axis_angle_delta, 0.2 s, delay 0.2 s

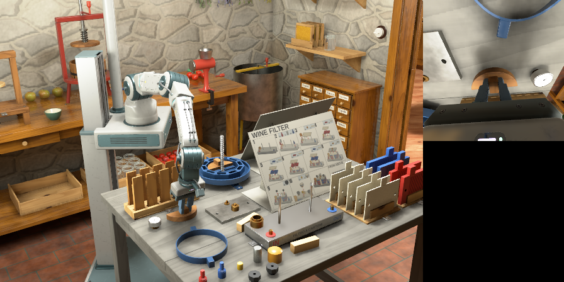R 296 -575 33, -15 22 -96, -83 -56 0, 20. Base. Camera 453 -2073 882, -4 93 -37, 100 3 -2

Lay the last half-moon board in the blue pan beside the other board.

position: 0.6 1.1 9.2; rotation: -0.95 -0.30 0.03 0.1; gripper: 0.0
base: 0.0 0.0 0.0
